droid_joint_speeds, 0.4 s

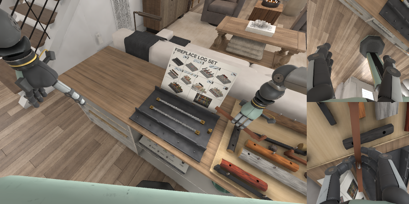R joints 90 59 -112 84 -70 8 -22, 506 -422 104, -9 8 -99, -73 67 12, 10, tips 0 -14 144, 23 14 147, 0 14 146, -23 13 147. L joints 160 62 -140 131 -84 31 -123, 376 342 382, 0 0 -100, 0 -100 0, 126, tips 0 76 145, 23 -74 147, 0 -74 147, -23 -74 147. Torso joints 749. Base. Camera 129 5 732, 60 5 -80, 8 -100 0

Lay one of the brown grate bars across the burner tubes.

[-0.16, -0.33, 0.25, 0.15, 0.04, -0.15, 1.28, 1.00, 0.000, 0.000, 0.000, 0.000, 0.000, 0.000, 0.000, 0.000, 0.000, 0.000, 0.000, 0.000, 0.00, 0.00, 0.00, 0.00, 0.00, 0.00, 0.00, 0.00, 0.000, 0.000, 0.000, 0.000, 0.000, 0.000, 0.000, 0.000, 0.000, 0.000, 0.000, 0.000, 0.000, 0.000, 0.000, 0.000]
